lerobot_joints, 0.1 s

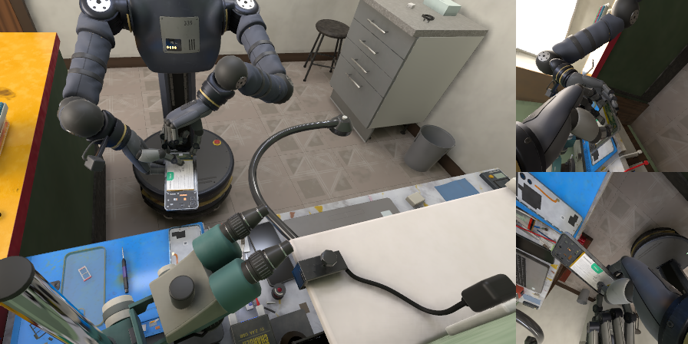R joints 55 19 -20 80 77 -103 133, 609 -79 892, 7 99 -14, -4 -14 -99, 1, tips 18 53 119, 21 69 128, 4 70 125, -11 68 120, -30 65 111. L joints 71 9 -47 82 73 -80 -45, 586 -71 902, 35 -11 -93, 14 99 -6, 25, tips 15 -22 124, 21 -81 125, 6 -44 74, -10 -40 66, -21 -39 60. Torso joints 516. Camera 1109 -124 1427, -59 31 -74, 31 94 14
{"right_j1.pos": 54.9, "right_j2.pos": 19.3, "right_j3.pos": -19.9, "right_j4.pos": 79.8, "right_j5.pos": 77.3, "right_j6.pos": -102.9, "right_j7.pos": 132.6, "right_grip.pos": 1, "right_thumb_x.pos": 18.1, "right_thumb_y.pos": 53.4, "right_thumb_z.pos": 118.8, "right_index_x.pos": 21.5, "right_index_y.pos": 68.9, "right_index_z.pos": 128.3, "right_middle_x.pos": 3.8, "right_middle_y.pos": 70.2, "right_middle_z.pos": 124.8, "right_ring_x.pos": -11.2, "right_ring_y.pos": 68.5, "right_ring_z.pos": 119.8, "right_little_x.pos": -30.2, "right_little_y.pos": 64.6, "right_little_z.pos": 111.2, "left_j1.pos": 70.9, "left_j2.pos": 9.0, "left_j3.pos": -47.4, "left_j4.pos": 81.6, "left_j5.pos": 73.4, "left_j6.pos": -79.8, "left_j7.pos": -45.5, "left_grip.pos": 26, "left_thumb_x.pos": 15.1, "left_thumb_y.pos": -22.4, "left_thumb_z.pos": 124.3, "left_index_x.pos": 20.9, "left_index_y.pos": -81.5, "left_index_z.pos": 125.4, "left_middle_x.pos": 6.2, "left_middle_y.pos": -43.7, "left_middle_z.pos": 74.2, "left_ring_x.pos": -9.6, "left_ring_y.pos": -40.3, "left_ring_z.pos": 66.1, "left_little_x.pos": -21.2, "left_little_y.pos": -38.9, "left_little_z.pos": 60.0, "t1.pos": 516.2}

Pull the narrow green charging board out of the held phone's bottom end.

{"right_j1.pos": 54.9, "right_j2.pos": 19.3, "right_j3.pos": -19.9, "right_j4.pos": 79.9, "right_j5.pos": 77.3, "right_j6.pos": -102.8, "right_j7.pos": 132.6, "right_grip.pos": 0, "right_thumb_x.pos": 20.2, "right_thumb_y.pos": 72.3, "right_thumb_z.pos": 106.7, "right_index_x.pos": 20.4, "right_index_y.pos": 46.5, "right_index_z.pos": 122.2, "right_middle_x.pos": 3.7, "right_middle_y.pos": 70.0, "right_middle_z.pos": 124.7, "right_ring_x.pos": -13.8, "right_ring_y.pos": 66.0, "right_ring_z.pos": 123.5, "right_little_x.pos": -30.3, "right_little_y.pos": 64.2, "right_little_z.pos": 110.5, "left_j1.pos": 70.4, "left_j2.pos": 9.3, "left_j3.pos": -47.5, "left_j4.pos": 82.0, "left_j5.pos": 73.2, "left_j6.pos": -79.6, "left_j7.pos": -45.5, "left_grip.pos": 27, "left_thumb_x.pos": 15.2, "left_thumb_y.pos": -22.8, "left_thumb_z.pos": 124.3, "left_index_x.pos": 20.9, "left_index_y.pos": -81.6, "left_index_z.pos": 125.4, "left_middle_x.pos": 6.2, "left_middle_y.pos": -43.3, "left_middle_z.pos": 74.2, "left_ring_x.pos": -10.1, "left_ring_y.pos": -40.3, "left_ring_z.pos": 66.2, "left_little_x.pos": -20.6, "left_little_y.pos": -38.9, "left_little_z.pos": 60.0, "t1.pos": 516.3}
